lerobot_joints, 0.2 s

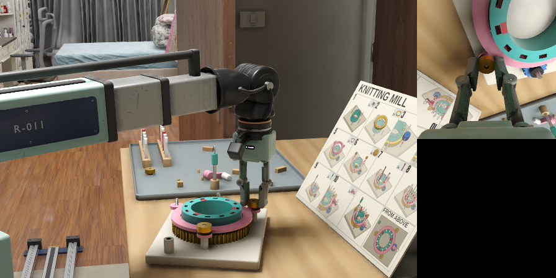R joints 16 92 82 82 0 -92 145, 650 -171 72, 0 0 -100, -32 95 0, 24. Torso joints 666. Base. Camera -260 -863 479, 72 64 -24, 66 -75 -1
{"j1.pos": 16.0, "j2.pos": 92.1, "j3.pos": 81.8, "j4.pos": 81.5, "j5.pos": 0.2, "j6.pos": -92.0, "j7.pos": 145.4, "grip.pos": 25, "t1.pos": 666.1, "forward.pos": 0.0, "left.pos": 0.0, "turn_left.pos": 0.0}

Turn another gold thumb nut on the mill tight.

{"j1.pos": 16.2, "j2.pos": 92.1, "j3.pos": 82.5, "j4.pos": 82.3, "j5.pos": 0.5, "j6.pos": -92.3, "j7.pos": 167.2, "grip.pos": 0, "t1.pos": 666.1, "forward.pos": 0.0, "left.pos": 0.1, "turn_left.pos": 0.0}
